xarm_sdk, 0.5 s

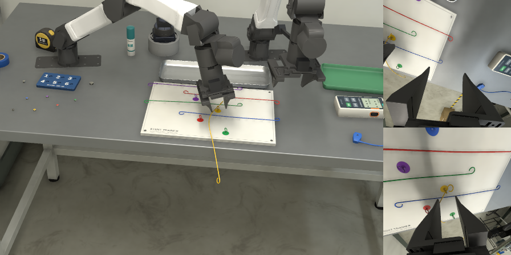R 387 115 837, 17 23 -96, -1 97 23, 36. L 397 296 911, 5 -3 -100, 2 100 -3, 75. Camera 1633 -139 1714, -79 12 -60, 12 99 3
right.set_servo_cartesian([386.8, 114.6, 837.3, 166.6, 9.8, 178.5])
right.set_gripper_position(408)
left.set_servo_cartesian([396.6, 295.9, 910.7, -178.5, 2.7, 179.0])
left.set_gripper_position(850)

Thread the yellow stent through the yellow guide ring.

right.set_servo_cartesian([378.5, 118.8, 834.9, 167.6, 8.8, 178.6])
left.set_servo_cartesian([396.7, 295.8, 910.7, -178.5, 2.7, 179.0])
